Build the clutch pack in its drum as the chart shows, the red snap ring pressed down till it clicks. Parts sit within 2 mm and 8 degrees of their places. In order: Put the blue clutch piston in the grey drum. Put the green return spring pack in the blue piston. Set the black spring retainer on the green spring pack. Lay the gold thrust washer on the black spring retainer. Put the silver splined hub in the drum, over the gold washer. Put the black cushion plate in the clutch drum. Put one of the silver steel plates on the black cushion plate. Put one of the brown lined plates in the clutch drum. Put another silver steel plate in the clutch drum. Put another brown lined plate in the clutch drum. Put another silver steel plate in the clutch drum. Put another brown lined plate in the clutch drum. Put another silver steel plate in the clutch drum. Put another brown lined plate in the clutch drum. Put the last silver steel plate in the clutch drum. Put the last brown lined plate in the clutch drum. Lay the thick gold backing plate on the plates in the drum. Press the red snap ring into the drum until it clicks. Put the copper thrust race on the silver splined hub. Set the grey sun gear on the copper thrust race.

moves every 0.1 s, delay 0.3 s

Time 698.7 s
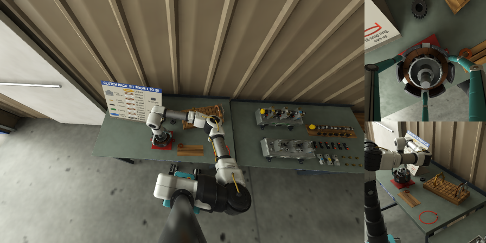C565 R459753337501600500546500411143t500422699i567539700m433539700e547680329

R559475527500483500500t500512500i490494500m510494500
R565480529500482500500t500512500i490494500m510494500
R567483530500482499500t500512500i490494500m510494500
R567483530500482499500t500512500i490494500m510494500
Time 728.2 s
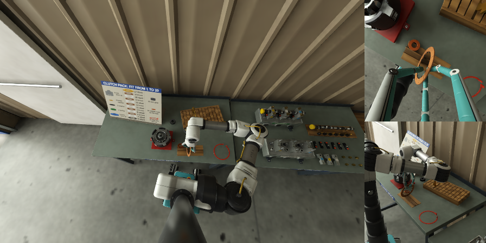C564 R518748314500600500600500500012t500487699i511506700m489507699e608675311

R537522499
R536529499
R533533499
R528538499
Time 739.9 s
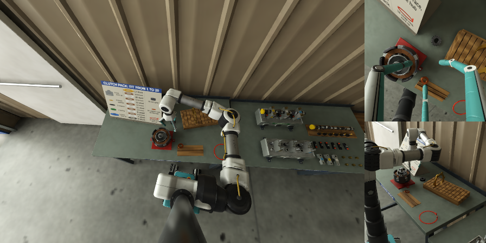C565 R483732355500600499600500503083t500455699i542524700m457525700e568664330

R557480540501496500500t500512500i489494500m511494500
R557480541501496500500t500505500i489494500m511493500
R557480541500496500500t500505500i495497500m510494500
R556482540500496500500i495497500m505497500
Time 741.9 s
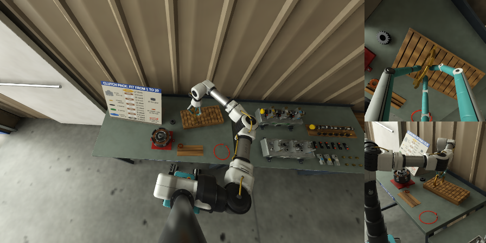C565 R529746387500600500599500515025t500481699i516509700m484510700e590668323

hold
R498499499
R498498499
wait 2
Rt500503500i498499500m502498500
Rt500505500i496497500m504497500
Rt500505500i496497500m504497500
Rt500505500i496498500m505498500
Rt500505500i495498500m505498500
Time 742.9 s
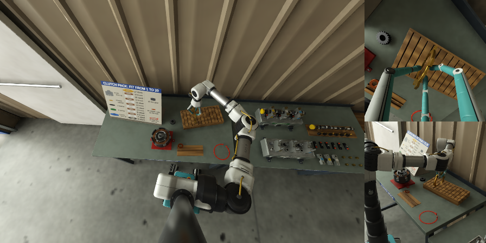C565 R529746388500600500599500515024t500482699i516509700m484509700e590668323

Rt500505500i495498500m505497500
Rt500505500i496497500m504497500
Rt500505500i496497500m504497500
Rt500505500i496497500m505497500
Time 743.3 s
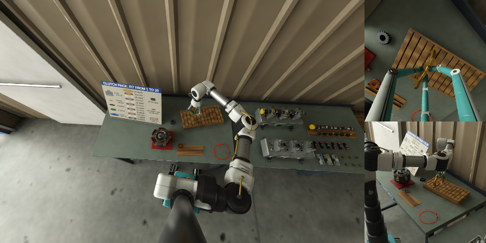C565 R529746388500600500599500515010t500489699i510506700m490506700e590668323

Rt500502499i498499499m502499499
Rt500509496i488493494m512493494
Rt500517493i479488489m521488489
R499497499t500522490i473484485m527484485
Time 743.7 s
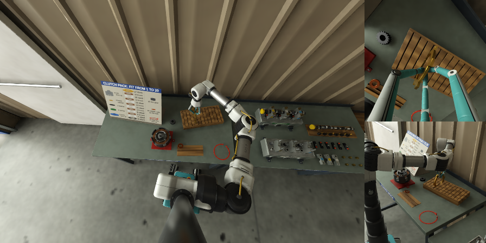C565 R529746387500600500599500515000t500495699i505503699m496503699e590668323

R498489499i474485486
R498478499
R498462499
R499451495
R502452479
R504461461
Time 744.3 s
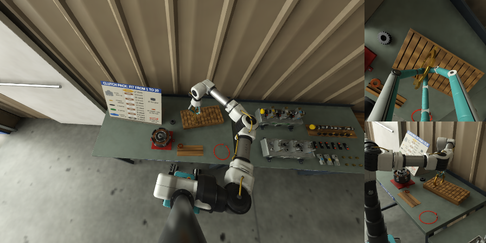C565 R529744387500600500599500515000t500496698i504503699m496503699e590667323

R505476443
R503488433
R499498428499502500500
R494503427
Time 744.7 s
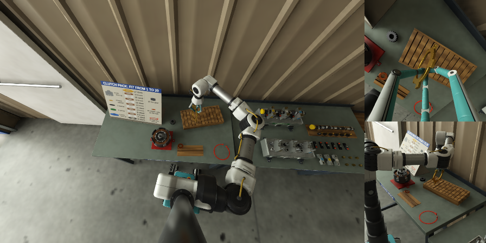C565 R530730379500600501599500515000t500497698i504503699m496503699e597661320

R488506428499504500500
R483508429499504500500
R477510430499505500500
R473512432499506500500
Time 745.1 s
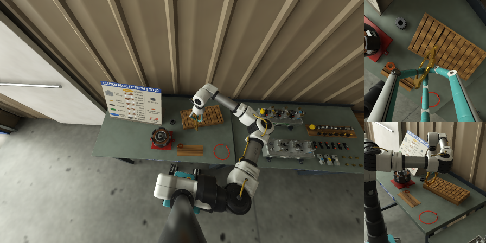C565 R529730361500600501599500514000t500497698i504503699m496503699e604662316

R469512433499506500500
R468513434499506500500
R468514434499506500500
R469515437500506500500
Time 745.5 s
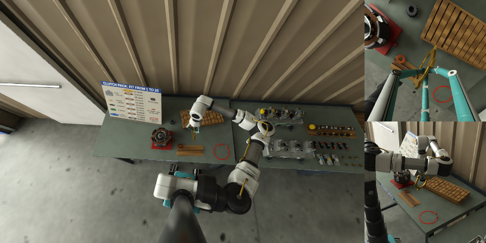C565 R521734338500600500600500508000t500497698i504503699m496503699e606666314

R474520448500505500500
R481524462500504500500
R489525477
R494521488
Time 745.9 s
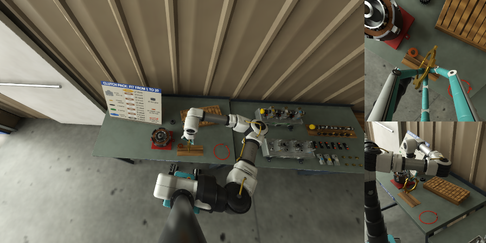C565 R512740319500600500600500502000t500497698i504503699m496503699e600672317

R497513495
hold
hold
R499499499
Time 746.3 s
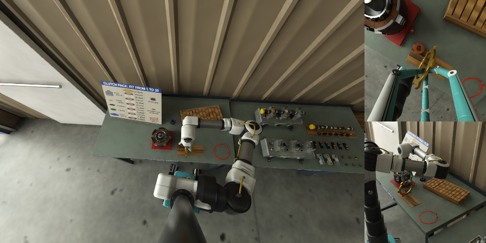C565 R510747314500600500600500500000t500497698i504503699m496503699e598677317

hold
hold
R507500499t500517493i477486488m523486488
R515501499t500506497i489493494m510493494
R522502499t500493500i504502499m496501499
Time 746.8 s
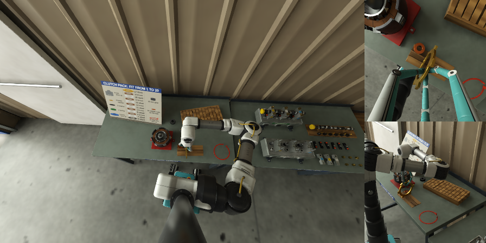C565 R510747314500600500600500499000t500497698i504503699m496503699e598677317

R526502499t500489501i509505500m491504500
R528504499i508505501m492505501
R531507499
R535514499m497501501
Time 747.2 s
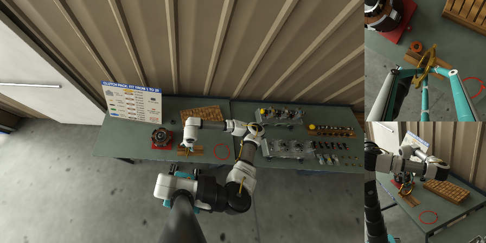C565 R515748314500600500600500499002t500492698i506503698m494503698e602677315

R538521499
R538528499
R536534499m500499500
R531539499
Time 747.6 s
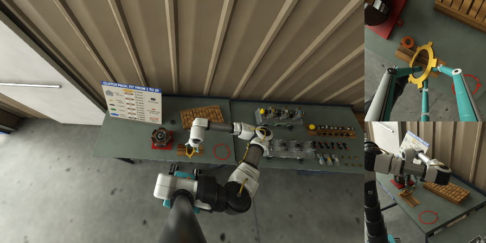C564 R526752314500600500600500500018t500485699i513508699m486508700e614676306

R526542499
R518539499
R512532499t500496500i504501500m498500499
R507521499t500492500i508503500m493503499
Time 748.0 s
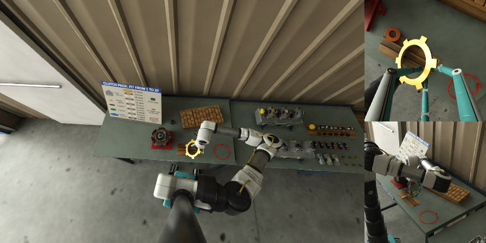C564 R535761314500600500600500499018t500485699i513508699m486508700e620678299

Rm493503499
Ri503502500m496503500
R499499500
R496490500
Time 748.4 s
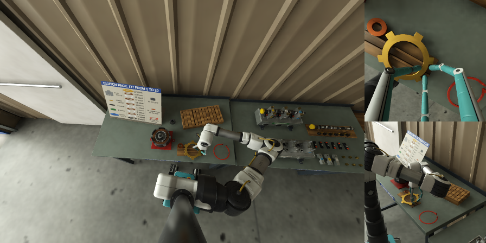C564 R539771314500600500600500500029t500479699i519510699m482510699e623682293

R492482500500499500500t500496500i503502500m498502500
R486483499500494500500t500491500i508505500m493504500
R481489499500487500500t500486500i512507500m488507500
R478496499500482500500t500484500i514508500m486508500
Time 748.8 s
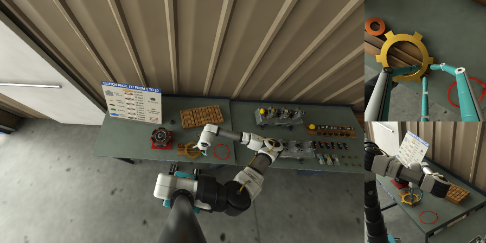C564 R539770314500600500600500500035t500476699i521512699m479512699e623682293

R477499499500478500500t500484500i515508500m485508500
R477500499500477500500t500484500i515509500m485509500
R477501499500476500500t500483500i515509500m485509500
R478501499500476500500t500483500i515509500m485509500
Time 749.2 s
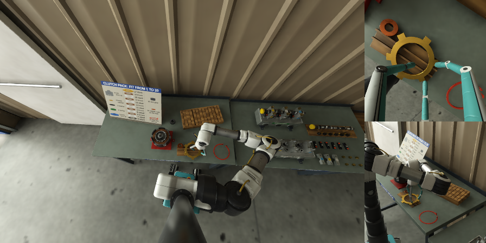C564 R533767314500600500599500515073t500456699i537521699m463521699e619682298

R480501499500478500500t500483500i515508500m485508500
R483501499500482500500t500484500i515508500m485508500
R487500499500487500500t500484500i514508500m485508500e491495510
R492500499500492500500t500484500i514509500m485509500e495495506
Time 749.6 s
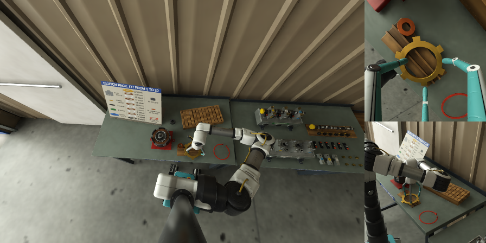C564 R528768314500600500593500536114t500436700i555532700m446532699e615682303

Rt500485500i513508500m487508500e498496503
R497499499500498500500
hold
hold
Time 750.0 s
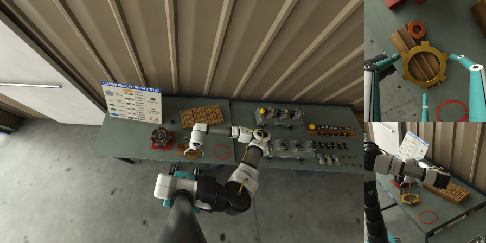C564 R524768314500600500587500549165t500411700i577544700m423544700e611681307

hold
R497505500500502500500
R495511500500503500500
R494516500
R496515500500502500500
R497511500
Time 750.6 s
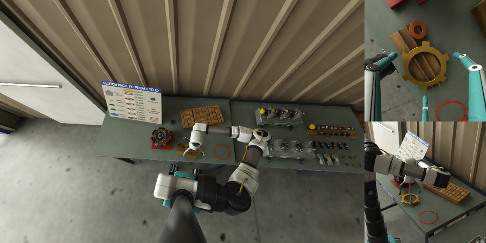C564 R524768314500600500587500549172t500407700i580546700m420546700e611681307

hold
hold
Rt500503500i498499500m502499500
Rt500508500i493496500m507496500
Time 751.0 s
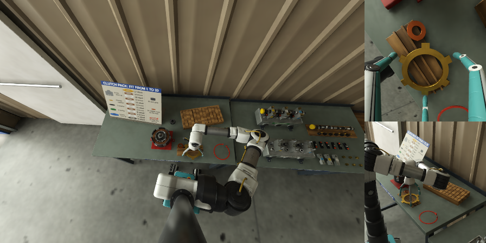C564 R523773314500600500588500547172t500407700i580546700m420546700e609684307

Rt500512500i490494500m510494500
Rt500511500i491494500m510494500
Rt500507500i501500500m499501500
Rt500510502i486492503m515491504
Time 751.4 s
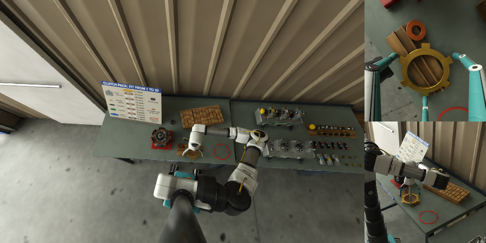C564 R523773314500600500588500547160t500414700i575543700m425543700e609684307

Rt500520503i470483504m531481504
Rt500529503i457475502m544473503
R499498499i458476502m543475503
R499489499i458477502
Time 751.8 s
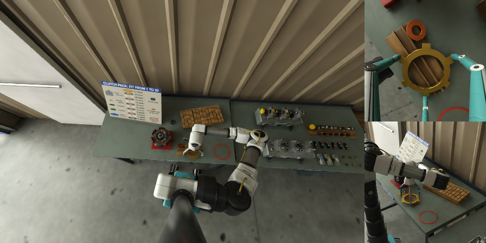C564 R523773314500600500588500547152t500420699i572541700m427542700e609684307

R498478499t500529503m542476502
R495460501
R490446502500498499500
R480435506500496499500
R470433509500494499500
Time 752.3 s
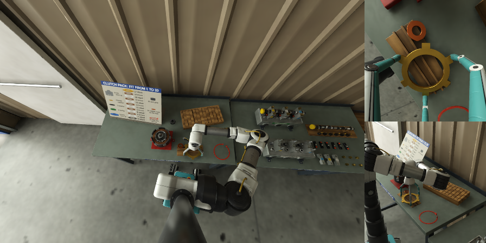C565 R522770314500600500588500547152t500420700i572541700m427542700e609682307

R458438514500491500500
R447447517500489500500i457478502m542477503
R438457520500487500500
R433466521500486500500
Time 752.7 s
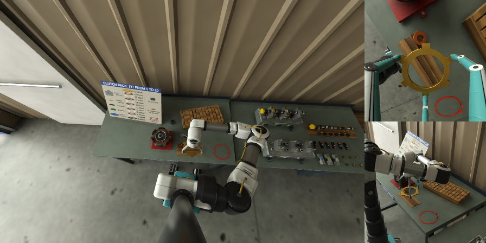C564 R517752316500600500586500550152t500420700i572541700m427542700e603673315

R430472523500485500500
R428476523500485500500
R427478523500485500500
R427480523500485500500
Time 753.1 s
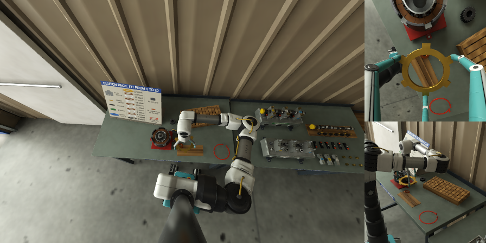C565 R500740322501600500579500561152t500420700i571542700m427543700e585668325

R427485523501484501500
R429494523501485501500
R439513520501487501500m543477502
R452530516501490501500
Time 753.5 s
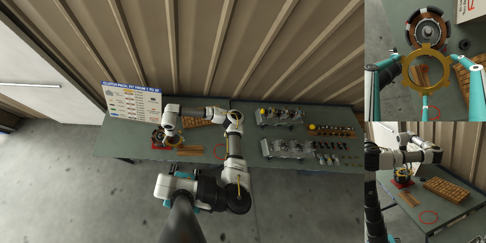C565 R481735329501600499570500572152t500420700i571542700m427543700e569665330

R469538510501493501500
R483535505
R493523501
hold
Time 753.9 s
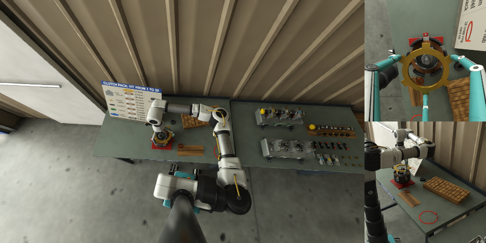C565 R462738336501600499558500581152t500420700i571543700m428543700e549666331

R499503499500500500500
hold
hold
hold
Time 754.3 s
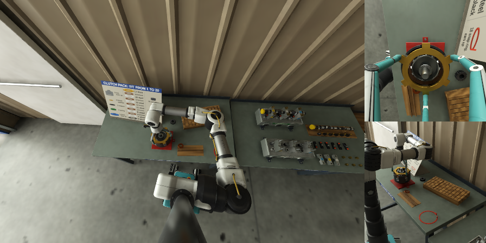C565 R459746337500600500556500583152t500420700i571543700m428543700e548669331

R500499498501500500500
R500501498502500499500
R500504497
R499506498
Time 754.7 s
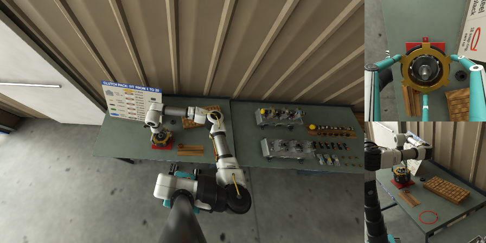C565 R459746337500600499556500583152t500420700i571543700m428543700e547669331

R499508498i459475502m543478502
R499509498
R500511499
R500511499
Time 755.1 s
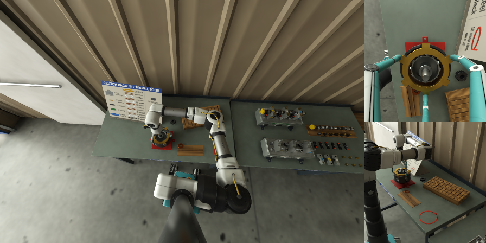C565 R459748337501600501556498583152t500420700i571543700m428543700e547670331

R500508499i459477502m542477502
hold
hold
hold
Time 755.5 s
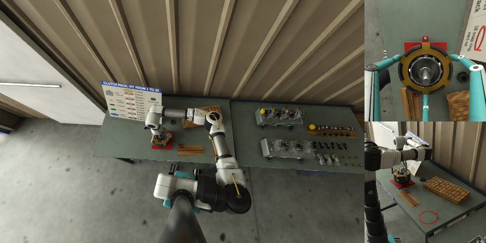C565 R459751337501600501556499583152t500420700i571542700m429544700e547671330

R499500499t500514502i479488503m521489503
Rt500499500i500500501m499500500
Ri501500500
Rt500499500i501501500m499501500
R500500499t500499500i501501500m499501500
Rt500498500i502501500m498501500
Rt500491500i505502500m494502500
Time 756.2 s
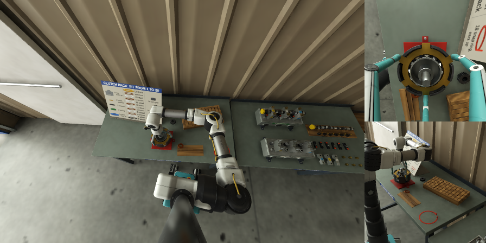C565 R459752337501600501556498583157t500418699i574544699m426545699e546672330

Rt500492500i504501500m496501500
Rm498500500
hold
R500492499m500499500
R501480499
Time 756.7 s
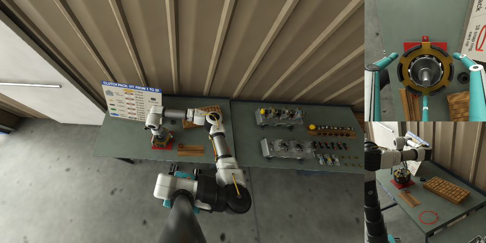C565 R459752337501600501556498583170t500409699i579546699m421546699e546672330

R506464497t500505500i496497500m505497500
R515450495
R530447492500499500500t500505500i496498500m504497500
R547455489t500505500i496498500m504497500
R562470486t500503501i496498501m504497501
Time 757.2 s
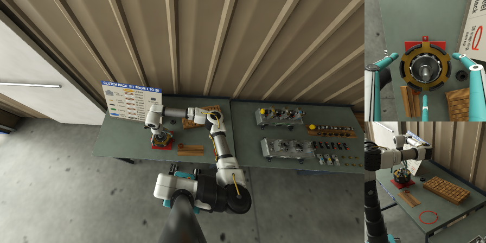C565 R460744336501600501556498583160t500413699i575543700m426543699e549668331

R571488484t500513502i484491503m517491503e570498493
R575500484t500503501i497498501m504498501
R576509483t500511501i486492502m514492502
R576513483t500494499i507504498m491505498
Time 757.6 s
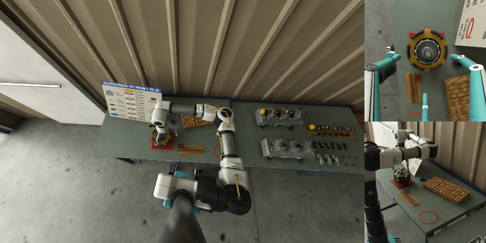C565 R476733333501600502555498583143t500421701i568539701m433538701e565662331

R576514483
R576514483499499500500t500492498
R575514484
R575515483
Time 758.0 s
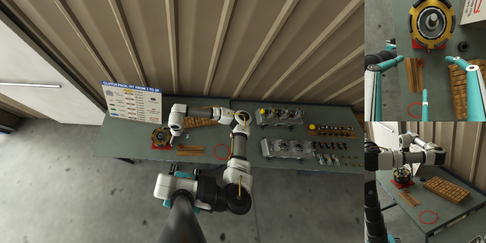C565 R496736329500600502555498583137t500423701i564537701m436537701e581664327

R575515483
R575515483
R575514484
R575514484
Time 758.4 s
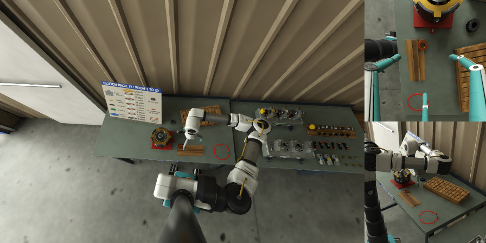C565 R521741324500600501555499584149t500418699i570540700m430541700e609666312

R575514483
R575514483499499499500
R576514483
R574517484
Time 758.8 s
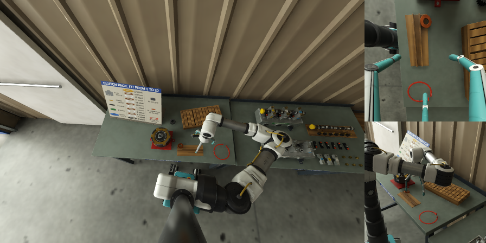C564 R541745320500600501555499584149t500418699i570540700m430541700e624666298

R573521484e533490420
R566531486
R557543488
R542551490
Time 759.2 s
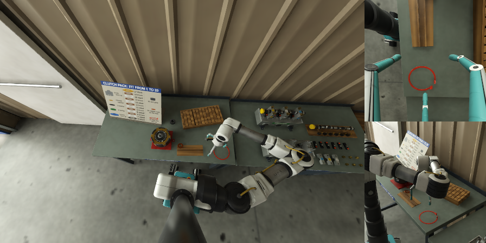C564 R566751315500600500554500584149t500418699i570540700m430541700e641664269

R527553493
R514546496
R506536498
R502524499
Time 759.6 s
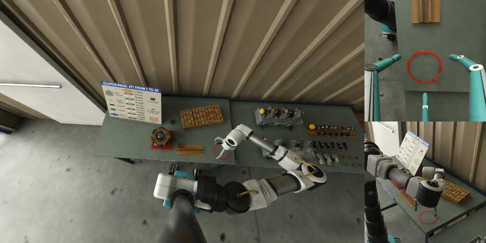C564 R581765312500600500554500584149t500418699i570540700m430541700e644665256

hold
hold
hold
R498500499
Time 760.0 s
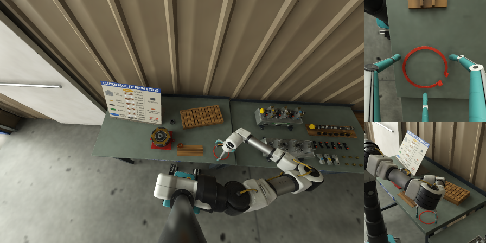C564 R583774311500600500554500584149t500418699i570540700m430541700e644667256

hold
Ri501500500
R498499499500499500500
R497499499499496500500
R497499499499495500500i501500499
R497499500499494500500
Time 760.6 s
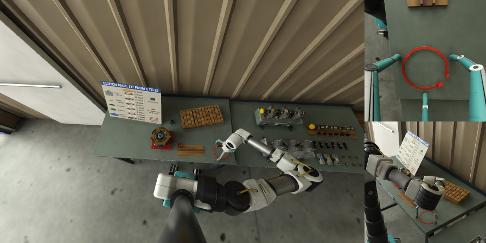C564 R583775311500600501554499584149t500418699i570541700m430541700e644668256

R497499500500495500500
hold
R498499499i500500501
hold
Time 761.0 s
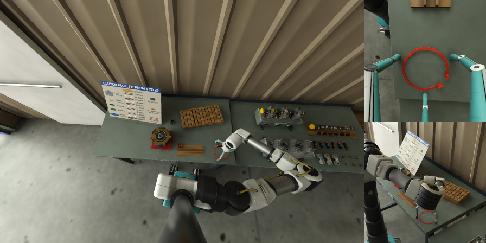C564 R583775311500600500550500587150t500418699i571541699m429541700e643668257

Rt500506500i493496500m505498500
Rt500512500i490494500m509495500
Rt500513500i490494500m510494500
Rt500513500i490494500m510494500
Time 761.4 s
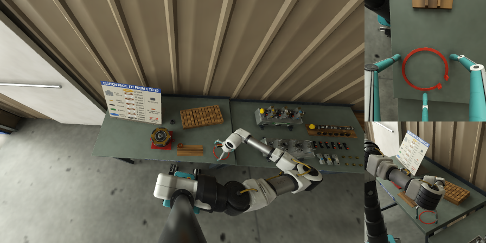C564 R582775311500600500548500588150t500419699i571541700m429541700e643668257

Rt500506500i489494500m502499500
Rt500503501i497498501m504498501
Rt500506501i492496501m509495501
Rt500511500i488493501m515491501
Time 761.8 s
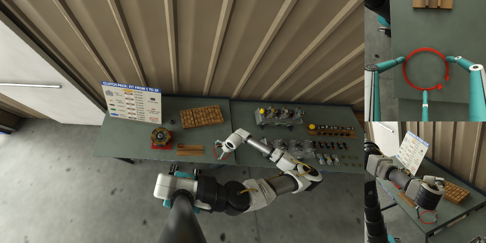C564 R582775311500600500548500588125t500433699i559534699m438536699e643668257

R499498500t500511500
R499494499t500508500i489494500m512493500
R499484499
R497472500
